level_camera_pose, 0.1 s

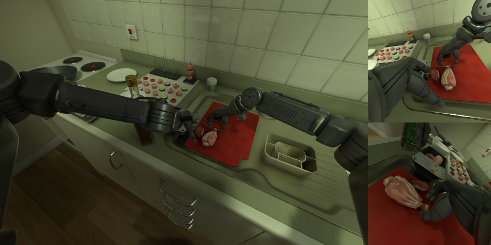R 140 461 444, -8 99 -12, -84 0 55, 33, tips 13 17 105, 20 62 105, 5 63 105, -8 34 55, -18 33 50. L 35 385 356, 47 88 -2, -3 0 -100, 78, tips 13 7 104, 18 -82 106, 3 -86 105, -10 -86 102, -24 -85 87. Base. Head 1 44. Camera 491, 0 70 72, 100 0 0
R535615361492599488416500555033t500500500i500500500m500500500r500500500l500500500 L509596339547588498497500400078t500500500i500500500m500500500r500500500l500500500 B500500500 E500500

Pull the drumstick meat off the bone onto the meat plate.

R534620360492599488415500553025t500504500i500495500m500495500 L509596339547588498497500400079t500500501i500497498m500499500 E501500
